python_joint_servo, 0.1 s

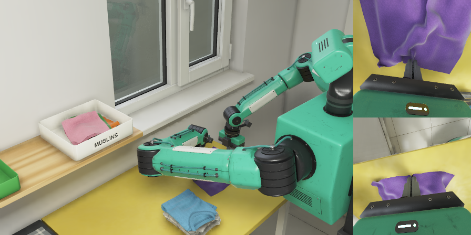R joints 91 31 -123 94 88 -57 -30, 587 -175 794, 0 1 -100, -100 -4 0, 2. L joints 76 20 -101 87 76 -74 -23, 585 46 795, 1 1 -100, -100 5 -1, 2. Torso joints 650. Base. Camera -458 1077 1907, 65 -58 -49, -67 -75 0
right.servo_j([1.589, 0.546, -2.149, 1.635, 1.543, -0.993, -0.519])
right.gripper.move(0.002)
left.servo_j([1.327, 0.354, -1.764, 1.523, 1.331, -1.290, -0.396])
left.gripper.move(0.002)
torso.move(0.650)
base.move(0.000, 0.000, 0.000)

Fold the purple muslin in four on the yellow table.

right.servo_j([1.603, 0.555, -2.142, 1.651, 1.548, -1.006, -0.517])
right.gripper.move(0.000)
left.servo_j([1.338, 0.359, -1.757, 1.538, 1.338, -1.303, -0.390])
left.gripper.move(0.005)
